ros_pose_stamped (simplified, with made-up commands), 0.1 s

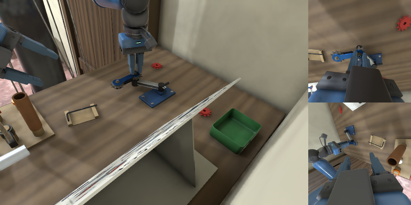R 381 -100 1024, 2 72 -70, 3 -70 -72, 60. L 368 174 904, 0 0 -100, 36 93 0, 16. Base. Camera 808 -184 1276, -51 53 -68, 68 73 6
right_pose: {position: {x: 0.3805, y: -0.1005, z: 1.0242}, orientation: {x: -0.921, y: -0.008, z: -0.014, w: 0.389}}
right_gripper: {position: 0.0600}
left_pose: {position: {x: 0.3679, y: 0.1736, z: 0.9038}, orientation: {x: 0.183, y: 0.983, z: 0.000, w: 0.001}}
left_gripper: {position: 0.0156}
base: {forward: 0.0000, left: 0.0000, turn_left: 0.000}

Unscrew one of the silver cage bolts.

right_pose: {position: {x: 0.3806, y: -0.1002, z: 1.0242}, orientation: {x: -0.921, y: -0.008, z: -0.014, w: 0.389}}
left_pose: {position: {x: 0.3676, y: 0.1742, z: 0.9034}, orientation: {x: 0.183, y: 0.983, z: 0.001, w: 0.001}}
left_gripper: {position: 0.0261}
base: {forward: 0.0001, left: 0.0001, turn_left: 0.000}
